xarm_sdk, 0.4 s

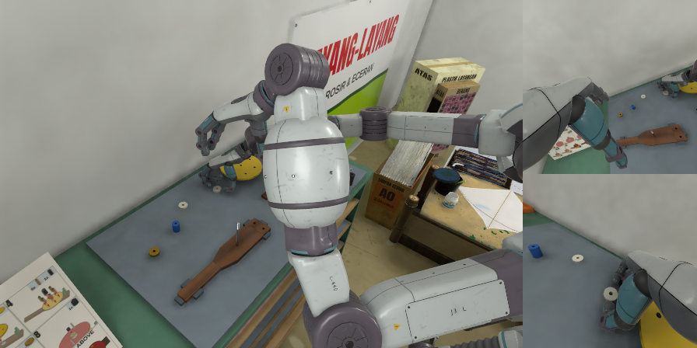R 973 -14 831, -4 37 -93, 100 10 0, 26, tips 24 26 133, 25 91 135, 8 54 93. L 758 266 1248, 0 0 -100, -100 0 0, 119, tips 21 14 152, 30 -130 154, 6 -130 154. Base. Camera 499 808 1677, 27 -73 -63, -92 -39 7
right.set_servo_cartesian([973.5, -14.4, 831.4, -179.8, -21.6, 95.5])
right.set_gripper_position(188)
right.move_thumb(24.1, 25.9, 133.1)
right.move_index(24.8, 90.7, 134.7)
right.move_middle(8.4, 54.4, 93.4)
left.set_servo_cartesian([758.4, 266.1, 1247.5, 180.0, -0.2, -90.0])
left.set_gripper_position(850)
left.move_thumb(21.3, 13.6, 151.9)
left.move_index(30.0, -129.6, 153.6)
left.move_middle(5.8, -130.1, 154.5)
base.move(0.0, 0.0, 0.0)

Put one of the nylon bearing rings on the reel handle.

right.set_servo_cartesian([973.6, -14.3, 831.2, -179.8, -21.6, 95.5])
right.set_gripper_position(135)
right.move_thumb(24.1, 30.9, 133.1)
right.move_index(24.8, 85.7, 134.7)
right.move_middle(8.4, 54.5, 93.4)
left.set_servo_cartesian([758.7, 266.0, 1247.7, 180.0, -0.2, -90.0])
left.move_thumb(21.3, 13.5, 151.9)
base.move(-0.2, 0.0, 0.0)
